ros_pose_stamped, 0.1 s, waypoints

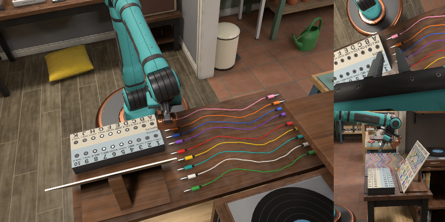R 460 196 985, -45 -6 -89, -16 99 1, 29. Camera 1148 280 1726, -67 -7 -74, -5 100 -6
pose: {position: {x: 0.4599, y: 0.1962, z: 0.9852}, orientation: {x: 0.081, y: -0.969, z: 0.013, w: 0.235}}
gripper: {position: 0.0286}

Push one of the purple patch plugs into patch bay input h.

pose: {position: {x: 0.4666, y: 0.1846, z: 0.9807}, orientation: {x: 0.086, y: -0.967, z: 0.019, w: 0.237}}
